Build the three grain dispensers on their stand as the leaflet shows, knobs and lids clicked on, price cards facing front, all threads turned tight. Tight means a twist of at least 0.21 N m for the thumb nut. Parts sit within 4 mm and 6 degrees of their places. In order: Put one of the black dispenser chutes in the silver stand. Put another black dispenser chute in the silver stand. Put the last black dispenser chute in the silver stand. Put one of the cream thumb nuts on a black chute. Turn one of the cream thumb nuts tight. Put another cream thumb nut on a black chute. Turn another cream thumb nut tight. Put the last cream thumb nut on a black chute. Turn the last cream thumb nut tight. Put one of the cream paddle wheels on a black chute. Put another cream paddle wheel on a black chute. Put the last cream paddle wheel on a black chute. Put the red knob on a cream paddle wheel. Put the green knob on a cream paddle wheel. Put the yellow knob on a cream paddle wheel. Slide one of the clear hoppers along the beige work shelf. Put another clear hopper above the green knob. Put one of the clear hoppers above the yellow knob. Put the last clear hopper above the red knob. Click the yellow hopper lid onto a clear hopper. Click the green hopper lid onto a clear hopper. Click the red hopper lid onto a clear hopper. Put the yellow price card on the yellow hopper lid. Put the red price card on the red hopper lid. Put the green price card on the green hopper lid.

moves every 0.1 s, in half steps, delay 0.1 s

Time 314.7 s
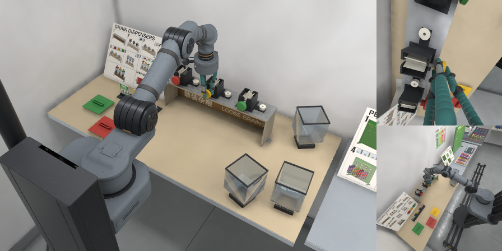C543 R522737560506599509545505411025e491643504

R506500511
R508500513
R508500511
R505500507
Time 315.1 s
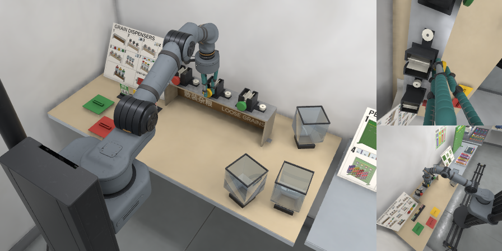C543 R523737561506599508545505411025e492646505

hold
hold
R502500502
R498500498
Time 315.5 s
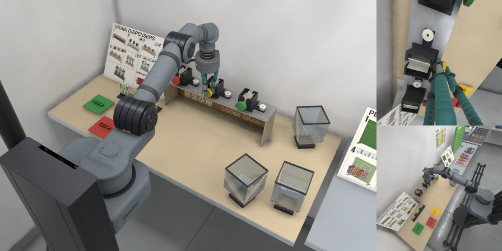C543 R523737561506599508545505411025e492647505

R495500493
R493500491
R495500493
hold
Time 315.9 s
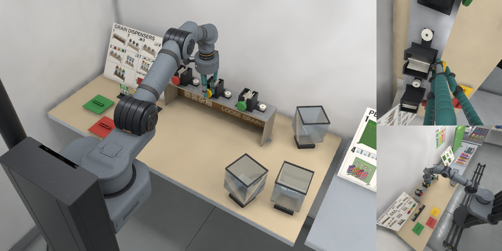C543 R522737561507599509545505411025e492644505

hold
R498500498
R502500502
hold
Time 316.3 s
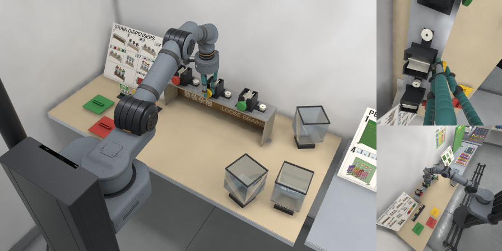C543 R522737561506599509545505411025e492644505

hold
hold
hold
R500500500500500500510
R500500500500500500508
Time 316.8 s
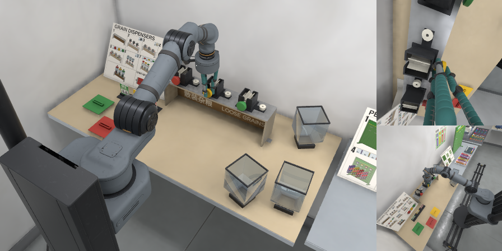C543 R523737561506599509545505411025e492645505

hold
hold
hold
hold
R500466502
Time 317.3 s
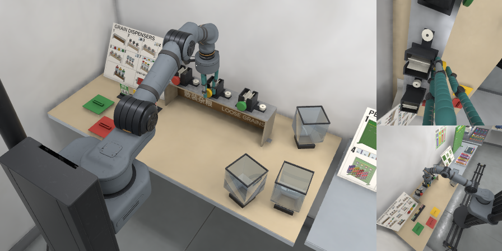C543 R523737561506599509545505411034e492645505

R500436498500500500496
R507436483
R515460464500500502500
R531486438502498510500
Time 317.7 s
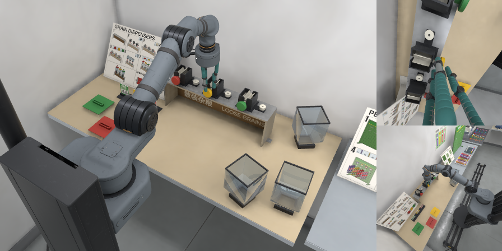C543 R523727560507599509545505411030e492639503

R543508413504496517500
R552518398505496519500
R550520394507496521500
R545520402507496519500
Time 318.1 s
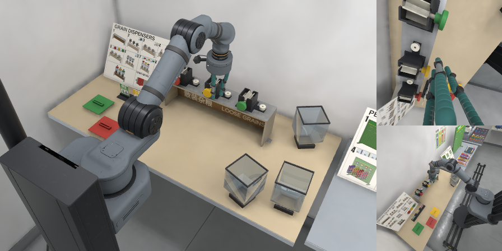C543 R532727543497599512547512412030e502630491

R541518415506498517500
R523510451502498510500
R507504483
hold
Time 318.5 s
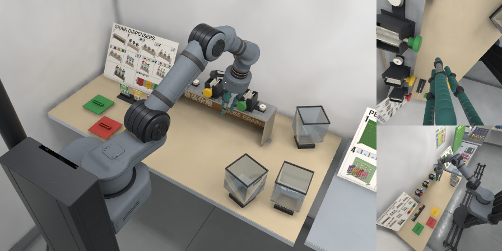C543 R540731525485598516547522414030e514628479

hold
R500500500
hold
hold
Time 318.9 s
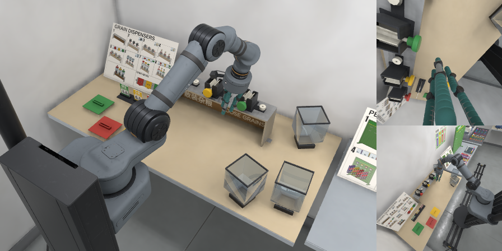C543 R540731525485598516547521414030e514628479

R500500500
hold
hold
B500497500
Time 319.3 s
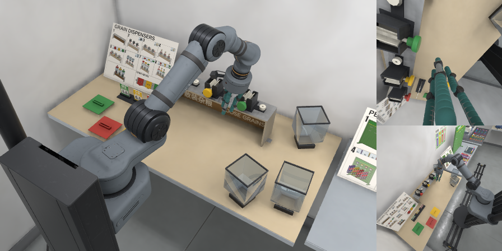C543 R540731525485598516547521414030e514628479

B500488500
R502500498 B500475500
B500462500
B501451500
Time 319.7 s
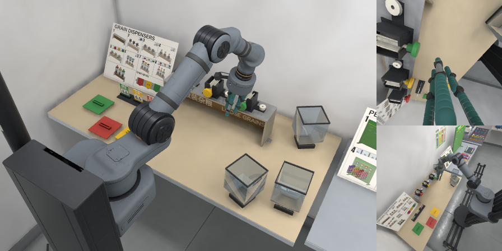C543 R545731521485598515547521414030e518628476

B501443500
B500439501
B500439501
B500441500
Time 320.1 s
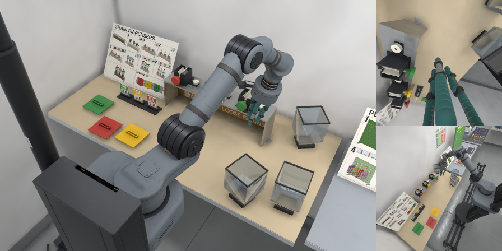C543 R567731507485598516547521414030e538628463

B500446500
B500453500
B500464500
B500476500
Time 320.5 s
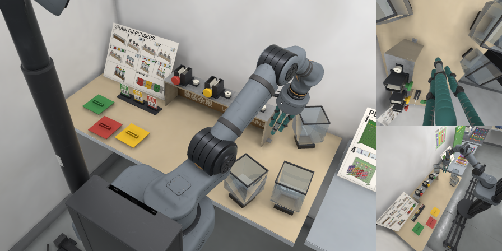C543 R587731494485598516547521414030e558628450

B500490500
hold
hold
hold
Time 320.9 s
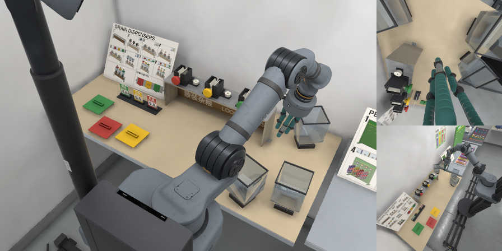C543 R590731492485598516547521414030e564628446

hold
hold
hold
hold
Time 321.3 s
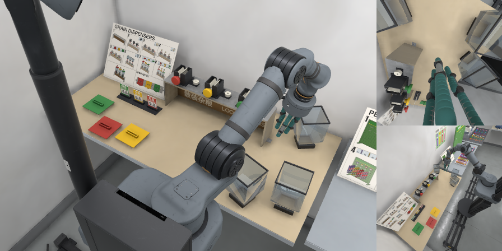C543 R590731492485598516547521414030e563628446

hold
hold
R515504468501498506500
R532510434502498510500
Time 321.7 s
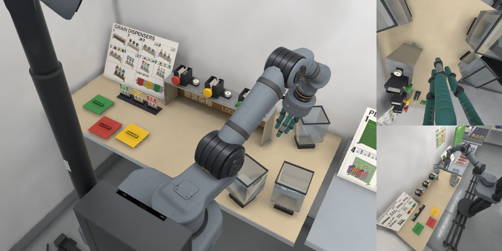C543 R590731492484598516547521415030e564628446

R546514410506498515500
R549514400506496517500
R549514400505496519500
R546514408504496517500
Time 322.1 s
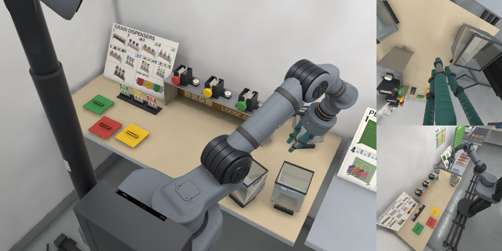C543 R599734472473595518546529416030e575630434

R538514419504498515500
R530510438502498510500
R517506466501500506500
R503502490500500502500
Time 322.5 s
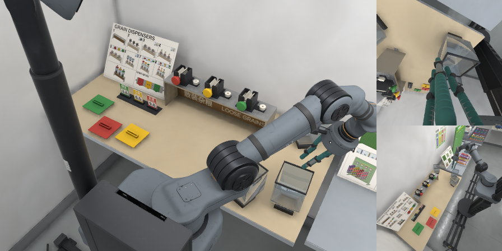C543 R607736455464591521545536418030e587637422

hold
hold
hold
hold
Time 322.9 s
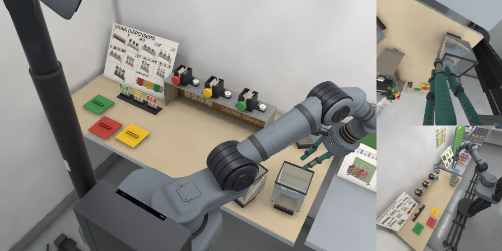C543 R607736455464591520545536418030e588638421

R491522505
R483542508498500498500
R478550509
R482542510500500498500
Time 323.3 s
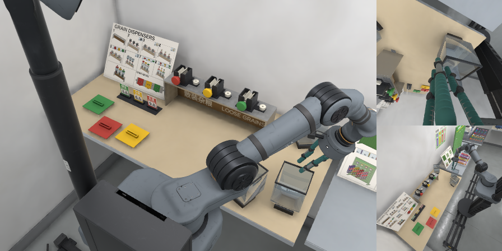C543 R604744456464591520545535418030e587640423

R491524505
hold
hold
R500500500500500500470
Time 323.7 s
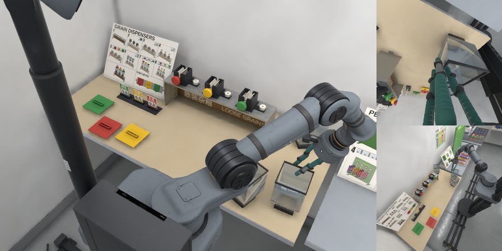C543 R603747457465591520545535418030e587641424

R500500502
hold
hold
hold
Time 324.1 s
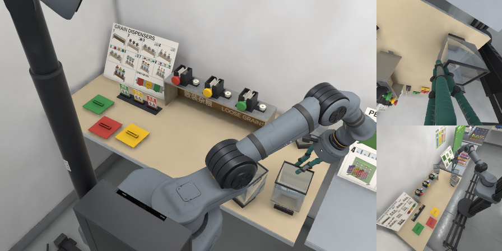C543 R603747457465591520545535418010e587641424

hold
hold
hold
hold
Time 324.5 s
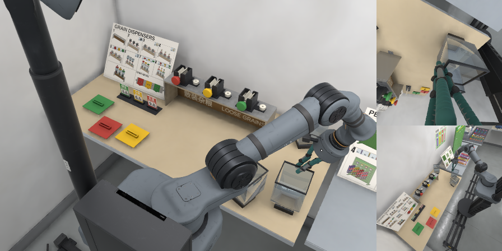C543 R603747457464591519545535418009e587641424

hold
hold
hold
R502500502
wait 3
R503466507502506498500
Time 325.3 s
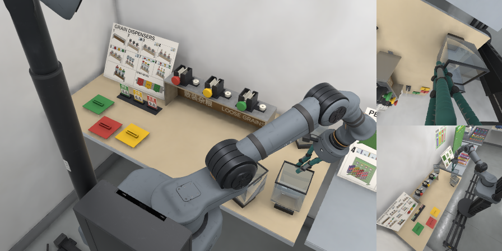C543 R603747457464591519545535418009e587642425

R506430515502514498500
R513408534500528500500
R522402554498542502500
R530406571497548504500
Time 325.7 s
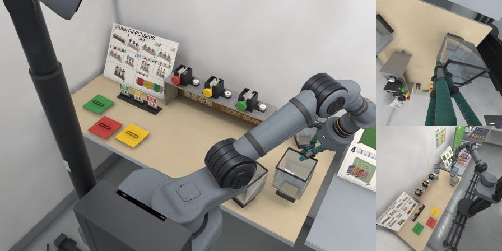C543 R605731463469592526531535412009e584633423

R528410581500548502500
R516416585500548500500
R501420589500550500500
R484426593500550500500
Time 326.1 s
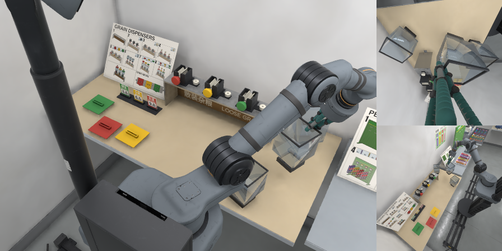C543 R610712480479591535496535406009e577627427

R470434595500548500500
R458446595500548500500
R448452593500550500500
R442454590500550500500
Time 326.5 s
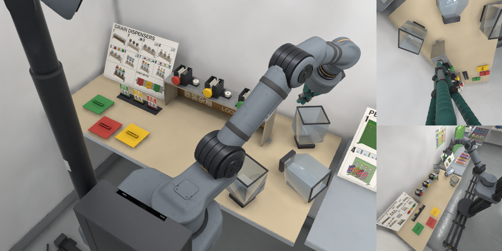C543 R603698501492591540462535414002e564620436

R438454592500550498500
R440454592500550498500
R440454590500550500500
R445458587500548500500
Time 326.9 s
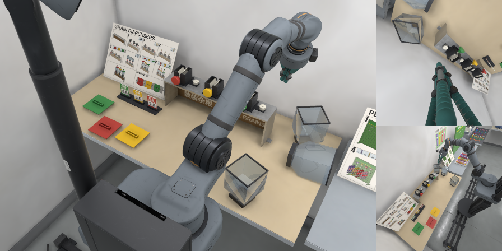C543 R590688522508591541433535434002e546615447

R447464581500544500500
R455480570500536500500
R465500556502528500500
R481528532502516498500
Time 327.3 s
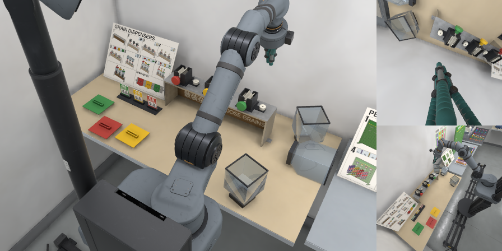C543 R579682538519591536417535457002e535620460

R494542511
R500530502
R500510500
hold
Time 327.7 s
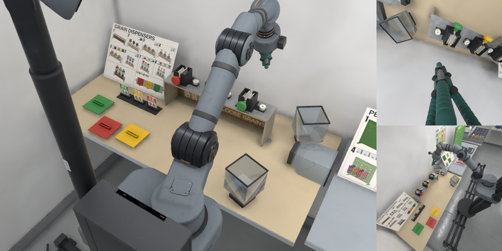C543 R577688541522591536415536461002e531623463

hold
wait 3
R494530485508488511528
R488560470517476523500
R491576454524472530500
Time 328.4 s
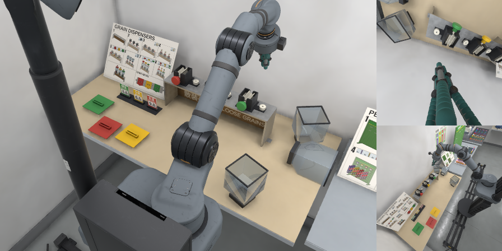C543 R576691540517591539416534458003e532621461

R487582450525468534500
R489580452523468536500
R489568462520472531500
R493538479511482520500
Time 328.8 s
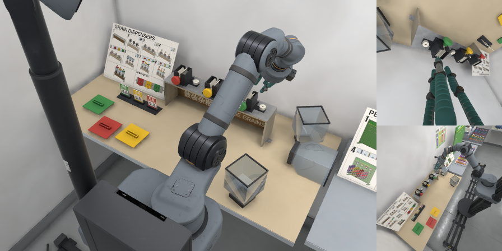C543 R573708530486583554420523445030e547620452

R495512491
R494500497502498502500
hold
hold
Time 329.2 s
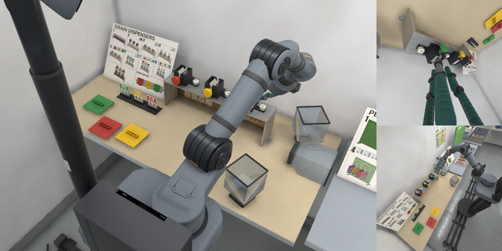C543 R572713527475579556423519439030e554624451

hold
B500495500
B500486500
B500475500
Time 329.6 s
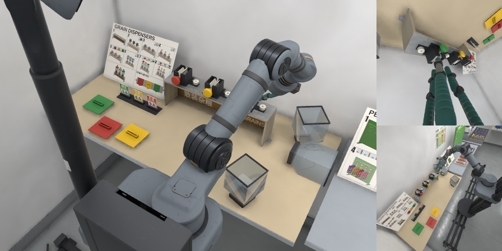C543 R573713527475579557423519439030e554624450

B500465500
R507500497 B500456500
B500448500
B500442500
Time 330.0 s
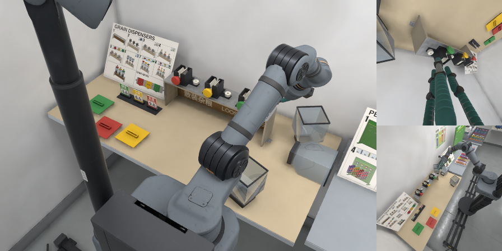C543 R585713519475579557423519439030e566624442

B500438500
B500435500
B500434500
B500434500
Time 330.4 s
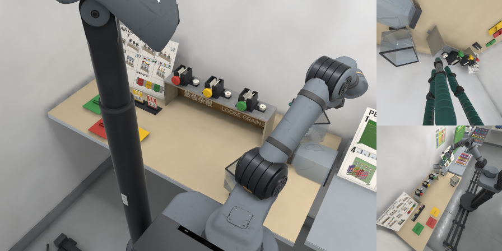C543 R608713504475579557423519439030e589625427

B500436500
B500439500
B500444500
B500450501
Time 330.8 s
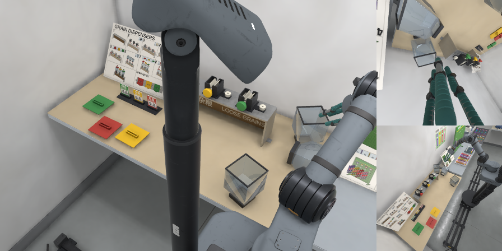C543 R632713488475578557423519439030e613625412

B500458501
B500467500
B500477499
B500487500
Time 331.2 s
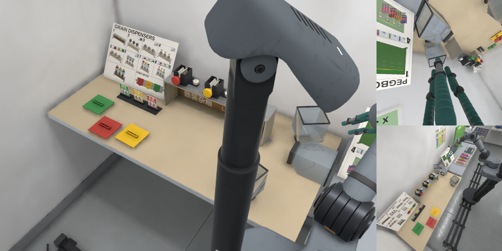C543 R648713478475578557423519439030e629625401

hold
hold
hold
hold
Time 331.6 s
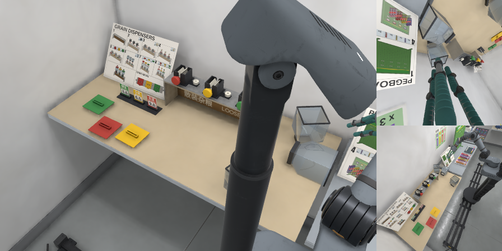C543 R650713476475578557423519439030e632625400

hold
hold
hold
hold
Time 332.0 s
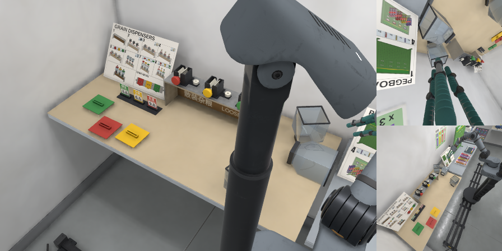C543 R650713476475579557423519439030e632625400

R500502500
R500512500e500512500
R500528500e500528500
R500542500e500540500
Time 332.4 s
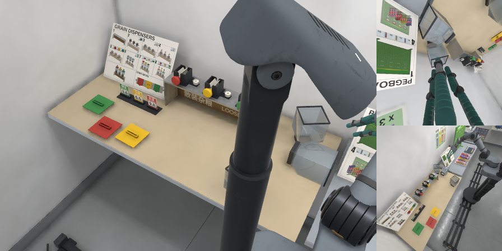C543 R650715476475579557423519439030e632628400

R500552500e502546502
R500550500e502546502
R500544500e502542500
R500538500e500540500
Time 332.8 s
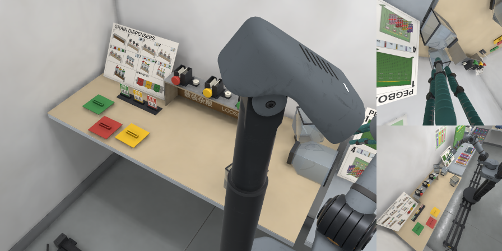C543 R650726476475578557423519439030e632637400

R500538500e498540500
R500540500e500542500
R500542500e500542500
R500534500e498536498
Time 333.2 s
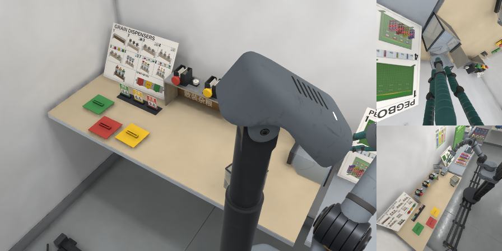C543 R650734476475579557423519439030e632644400

R500518500e496524497
hold
hold
R500500500
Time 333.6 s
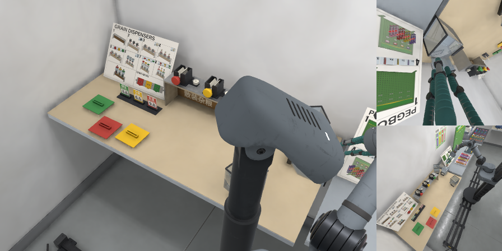C543 R650738476475579557423519439030e631650400

hold
hold
R498520488503492509500
R495548469509480522500
